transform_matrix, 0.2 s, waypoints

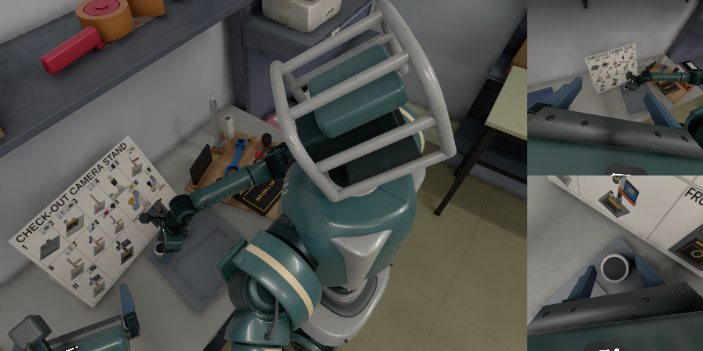R 469 198 44, 27 38 -89, 81 -58 0, 69. L 209 432 538, 80 -34 -50, -46 -88 -14, 110. Base. Camera -97 400 1039, 39 -49 -78, -79 -62 -1
right matrix: 0.515 0.813 0.271 0.469 0.720 -0.582 0.377 0.198 0.464 0.001 -0.886 0.044; gripper: 0.069
left matrix: 0.391 -0.455 0.800 0.209 -0.337 -0.880 -0.336 0.432 0.857 -0.139 -0.497 0.538; gripper: 0.110
base: 0.000 0.000 0.000

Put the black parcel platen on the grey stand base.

right matrix: 0.514 0.813 0.274 0.460 0.716 -0.582 0.385 0.178 0.473 -0.001 -0.881 0.074
left matrix: 0.391 -0.455 0.800 0.209 -0.337 -0.879 -0.336 0.432 0.856 -0.139 -0.497 0.538
